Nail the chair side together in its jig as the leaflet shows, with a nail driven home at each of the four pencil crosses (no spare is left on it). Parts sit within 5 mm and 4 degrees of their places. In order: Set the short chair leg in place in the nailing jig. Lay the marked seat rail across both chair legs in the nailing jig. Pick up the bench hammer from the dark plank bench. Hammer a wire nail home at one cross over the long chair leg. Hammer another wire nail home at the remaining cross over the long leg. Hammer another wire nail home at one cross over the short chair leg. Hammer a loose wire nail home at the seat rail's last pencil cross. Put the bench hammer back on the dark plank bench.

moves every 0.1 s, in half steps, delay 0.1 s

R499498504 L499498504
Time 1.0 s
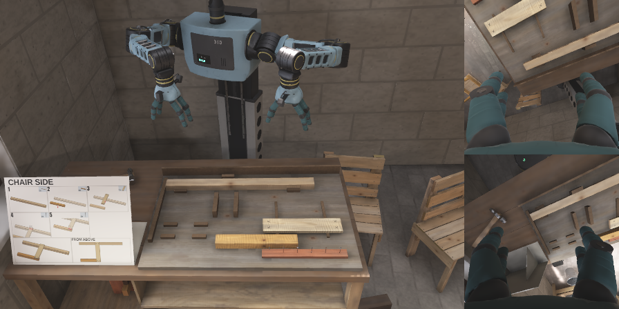C538 R431688543500600500589500454112t519434631i519566631m481566631r481434631e399644612 L532689528500600500411500546112t519566631i519434631m481434631r481566631e581656582

B500500502
B500500506
B500499513
B501499520
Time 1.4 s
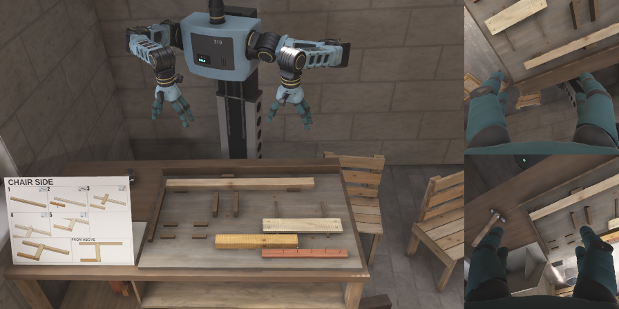C538 R434688542500600500590500456112t519434631i519566631m481566631r481434631e400643611 L535689529500600500410500544112t519566631i519434631m481434631r481566631e582656584

B501499526
B501499532
B500499538
B501499544
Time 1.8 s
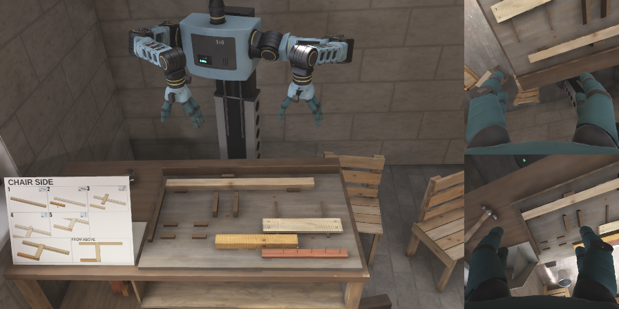C538 R443688539500600500593500463112t519434631i519566631m481566631r481434631e403643606 L545689533500600500407500537112t519566631i519434631m481434631r481566631e587656591

B501498550
B501498555
R497500503 B501498560
B502498564
